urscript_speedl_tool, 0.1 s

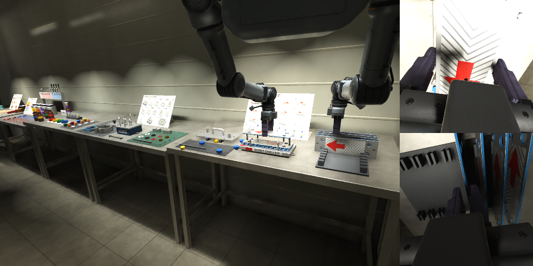R 650 372 1055, 0 100 0, 55 0 83, 14. L 345 391 1170, 0 100 0, -56 0 -83, 89. Base. Camera 505, -2 30 95, 100 8 0

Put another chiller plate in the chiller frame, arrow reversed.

speedl(in_tool([0.000, 0.000, 0.025, 0.00, 0.00, 0.04]), a=5) # right
rq_move(216) # right
speedl(in_tool([-0.006, -0.001, 0.027, 0.02, -0.06, 0.00]), a=5) # left
rq_move(35) # left
set_base([0.000, 0.000, 0.00])
